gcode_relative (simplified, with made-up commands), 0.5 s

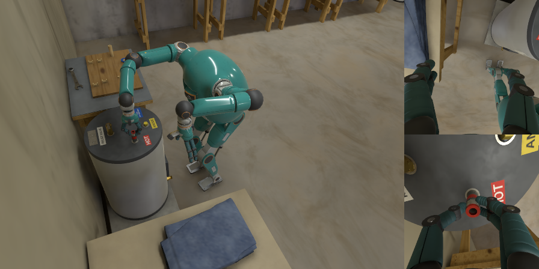R 555 62 865, 0 1 -100, -93 37 0, 15, tips 0 -16 144, 12 15 145, -12 17 146. L 424 428 1029, 0 0 -100, 0 -100 0, 126, tips 0 75 145, 12 -74 147, -12 -74 147. Base. Camera 819 1160 2001, -38 -57 -73, -85 52 3

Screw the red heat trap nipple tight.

T1 G91 G1 X-1.8 Y-0.9 Z-0.1 A0.4 B0.1 C-63.0 S0.6
